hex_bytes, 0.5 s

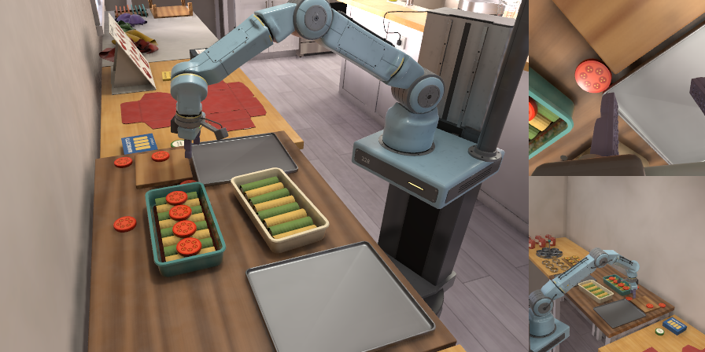R -200 528 941, -11 99 5, 16 -3 99, 62. Camera 616, 0 54 84, 100 0 0

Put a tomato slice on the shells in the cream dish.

CB7A3E9227C28C8A7D21F
